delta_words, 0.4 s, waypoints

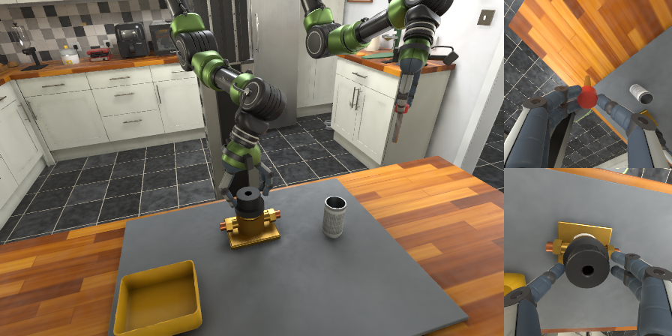R -31 422 557, 8 100 5, 88 -9 46, 66, tips 0 -43 145, 12 41 146, -12 41 146. L 363 258 686, 3 100 4, -52 5 -85, 19, tips 0 20 145, 12 -17 145, -12 -16 146. Base. Camera 551, -3 53 85, 100 5 0

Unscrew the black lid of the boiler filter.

R right 1 up 1 near 1 cw 57 open 1t500500500i500500500m500500500 L right 0 close 15t500477490i500519491m500518492 B500500500
